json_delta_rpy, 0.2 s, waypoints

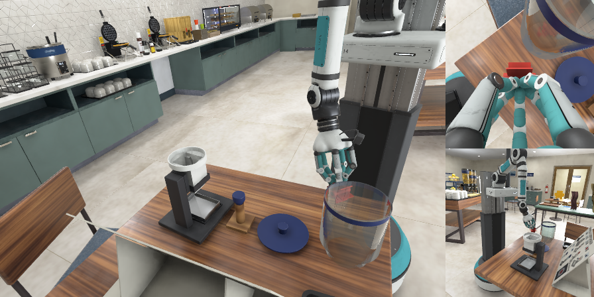R 474 127 872, 21 40 -89, 37 -88 -31, 3, tips 0 -11 145, 11 -4 145, 6 11 145, -3 4 141, -12 -3 145. Base. Camera 1093 398 1347, -54 -69 -48, -75 65 -10

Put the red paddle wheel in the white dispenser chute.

{"arm": {"position": {"x": 20.6, "y": -20.3, "z": 21.8}, "rotation": {"roll": -6.6, "pitch": -3.9, "yaw": 2.7}, "grip": 0.00, "thumb": {"thumb_x": 0.0, "thumb_y": 13.0, "thumb_z": -7.8}, "index": {"index_x": -18.1, "index_y": 7.0, "index_z": -12.2}, "middle": {"middle_x": -9.8, "middle_y": -17.0, "middle_z": -12.5}, "ring": {"ring_x": 6.6, "ring_y": -10.0, "ring_z": -8.2}, "little": {"little_x": 19.9, "little_y": 3.1, "little_z": -13.0}}, "base": {"forward": 0.0, "left": 0.1, "turn_left": 0.0}}
